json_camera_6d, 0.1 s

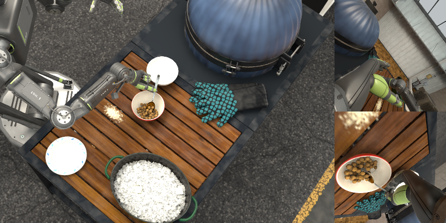R -59 -98 1878, 87 37 33, -26 -23 94, 0, tips 16 38 124, 24 52 126, 7 52 124, -10 43 56, -22 42 51. L -254 -414 1733, 8 92 -37, -99 2 -15, 96, tips 15 12 123, 21 -106 124, 4 -106 125, -13 -107 122, -28 -104 102. Camera 2546, 8 -40 -91
{"right": {"position": [-0.059, -0.098, 1.878], "rotation": [-0.426, 0.899, 0.102, -0.261, -0.230, 0.938], "gripper": 0.000, "thumb": [0.016, 0.038, 0.124], "index": [0.024, 0.052, 0.126], "middle": [0.007, 0.052, 0.124], "ring": [-0.010, 0.043, 0.056], "little": [-0.022, 0.042, 0.051]}, "left": {"position": [-0.254, -0.414, 1.733], "rotation": [0.132, -0.380, -0.916, -0.988, 0.021, -0.152], "gripper": 0.096, "thumb": [0.015, 0.012, 0.123], "index": [0.021, -0.106, 0.124], "middle": [0.004, -0.106, 0.125], "ring": [-0.013, -0.107, 0.122], "little": [-0.028, -0.104, 0.102]}}

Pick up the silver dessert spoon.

{"right": {"position": [-0.056, -0.102, 1.885], "rotation": [-0.439, 0.898, -0.029, -0.257, -0.095, 0.962], "gripper": 0.000, "thumb": [0.018, 0.051, 0.119], "index": [0.022, 0.045, 0.123], "middle": [0.006, 0.049, 0.122], "ring": [-0.011, 0.043, 0.056], "little": [-0.021, 0.041, 0.051]}, "left": {"position": [-0.253, -0.415, 1.734], "rotation": [0.132, -0.380, -0.915, -0.988, 0.021, -0.151], "gripper": 0.096, "thumb": [0.015, 0.012, 0.123], "index": [0.021, -0.106, 0.124], "middle": [0.004, -0.106, 0.125], "ring": [-0.013, -0.107, 0.122], "little": [-0.028, -0.104, 0.102]}}
